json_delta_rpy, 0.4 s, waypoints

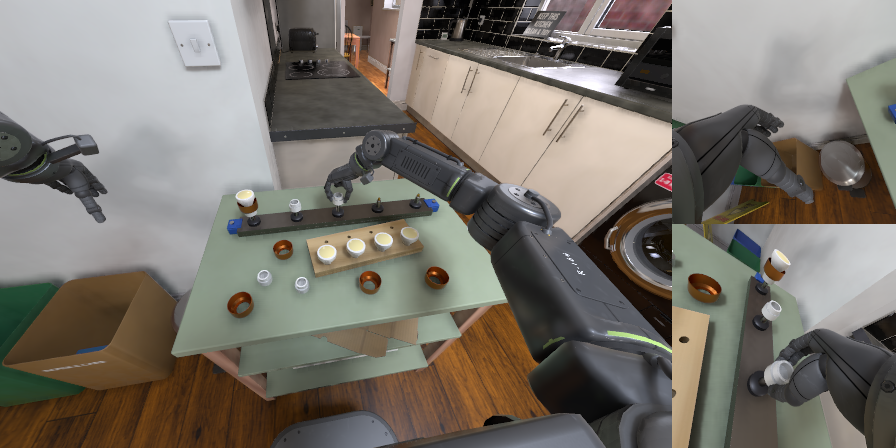R 650 -98 82, 1 2 -100, 50 87 2, 25, tips 12 20 104, 21 57 105, 5 57 105, -9 36 47, -18 36 43. L 527 380 222, 0 0 -100, -88 -48 0, 81, tips 13 10 103, 18 -89 104, 3 -90 105, -11 -90 102, -24 -88 86. Base. Head -9 44. Camera 135 -12 491, 70 -11 -70, -15 -99 0

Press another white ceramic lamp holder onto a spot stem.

{"right": {"position": {"x": -0.3, "y": -0.2, "z": -11.2}, "grip": 0.12, "thumb": {"thumb_x": 3.4, "thumb_y": 23.6, "thumb_z": -7.0}, "index": {"index_x": -2.0, "index_y": -13.6, "index_z": -3.6}, "middle": {"middle_x": -0.2, "middle_y": -10.1, "middle_z": -3.9}, "ring": {"ring_x": -0.4, "ring_y": -0.6, "ring_z": 0.3}, "little": {"little_x": 0.3, "little_y": 0.1, "little_z": 0.1}}, "left": {"position": {"x": -0.4, "y": 0.2, "z": 0.1}}, "base": {"forward": -0.1, "left": 0.0, "turn_left": 0.0}, "head": {"pan": -0.1, "tilt": 0.0}}
